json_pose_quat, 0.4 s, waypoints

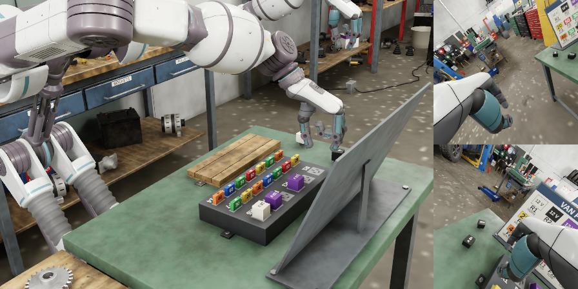R 778 190 104, 1 -1 -100, 98 18 1, 24, tips 21 27 153, 22 88 155, 9 54 93. L 604 723 219, 1 0 -100, -100 4 -1, 8, tips 21 -38 153, 24 -78 155, 9 -55 92. Base. Camera 1239 -842 620, -55 72 -42, 81 59 -5
{"right": {"position": [0.778, 0.190, 0.104], "rotation": [0.006, 0.641, 0.767, 0.000], "gripper": 0.024, "thumb": [0.021, 0.027, 0.153], "index": [0.022, 0.088, 0.155], "middle": [0.009, 0.054, 0.093]}, "left": {"position": [0.604, 0.723, 0.219], "rotation": [0.001, -0.691, 0.723, -0.003], "gripper": 0.008, "thumb": [0.021, -0.038, 0.153], "index": [0.024, -0.078, 0.155], "middle": [0.009, -0.055, 0.092]}, "base": [0.000, 0.000, 0.000]}

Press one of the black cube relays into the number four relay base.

{"right": {"position": [0.778, 0.226, 0.104], "rotation": [0.001, 0.451, 0.892, 0.001], "gripper": 0.023}, "left": {"thumb": [0.021, -0.038, 0.152], "index": [0.023, -0.078, 0.155], "middle": [0.009, -0.054, 0.092]}}
